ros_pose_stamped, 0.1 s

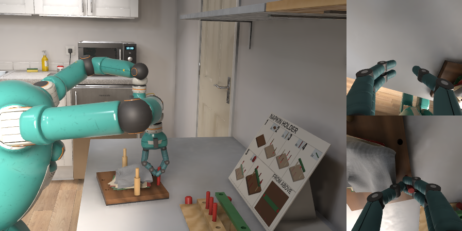R 494 -66 68, 7 0 -100, 100 -1 7, 0, tips 0 -4 143, 12 5 144, -12 4 145. L 471 290 144, -1 0 -100, 26 -97 0, 34, tips 0 26 146, 12 -25 147, -12 -25 146. Base. Camera 295 -1336 559, 19 96 -22, 98 -19 3
right_pose: {position: {x: 0.4937, y: -0.0656, z: 0.0680}, orientation: {x: 0.711, y: 0.703, z: 0.023, w: 0.023}}
right_gripper: {position: 0.0000}
right_thumb: {thumb_x: 0.0000, thumb_y: -0.0040, thumb_z: 0.1433}
right_index: {index_x: 0.0115, index_y: 0.0047, index_z: 0.1445}
right_middle: {middle_x: -0.0115, middle_y: 0.0044, middle_z: 0.1447}
left_pose: {position: {x: 0.4710, y: 0.2897, z: 0.1442}, orientation: {x: -0.991, y: -0.131, z: 0.004, w: 0.002}}
left_gripper: {position: 0.0339}
left_thumb: {thumb_x: 0.0000, thumb_y: 0.0260, thumb_z: 0.1455}
left_index: {index_x: 0.0115, index_y: -0.0249, index_z: 0.1467}
left_middle: {middle_x: -0.0115, middle_y: -0.0250, middle_z: 0.1463}
base: {forward: 0.0000, left: 0.0000, turn_left: 0.000}

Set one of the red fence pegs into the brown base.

right_pose: {position: {x: 0.4914, y: -0.0656, z: 0.0650}, orientation: {x: 0.711, y: 0.703, z: 0.021, w: 0.022}}
right_thumb: {thumb_x: 0.0000, thumb_y: -0.0010, thumb_z: 0.1419}
right_index: {index_x: 0.0115, index_y: 0.0027, index_z: 0.1438}
right_middle: {middle_x: -0.0115, middle_y: 0.0026, middle_z: 0.1440}
left_pose: {position: {x: 0.4713, y: 0.2898, z: 0.1441}, orientation: {x: -0.991, y: -0.131, z: 0.004, w: 0.002}}
left_gripper: {position: 0.0341}
left_thumb: {thumb_x: 0.0000, thumb_y: 0.0263, thumb_z: 0.1453}
left_index: {index_x: 0.0115, index_y: -0.0247, index_z: 0.1468}
left_middle: {middle_x: -0.0115, middle_y: -0.0252, middle_z: 0.1462}
